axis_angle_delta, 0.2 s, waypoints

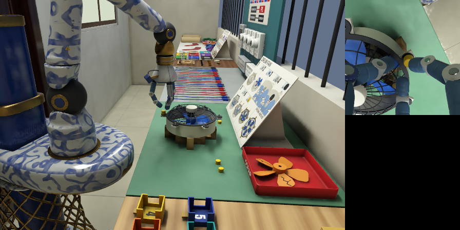R 265 258 934, 0 0 -100, -71 70 0, 21, tips 0 -20 145, 15 9 145, -16 9 145. Base. Camera 613 -569 1256, -33 87 -38, 93 36 1

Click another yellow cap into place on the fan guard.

position: 7.8 -4.8 1.1; rotation: -0.95 0.23 -0.19 0.5; gripper: 1.9; thumb: 0.0 0.1 0.2; index: 0.1 0.1 0.2; middle: 0.0 0.0 0.2
base: 0.0 0.0 0.0
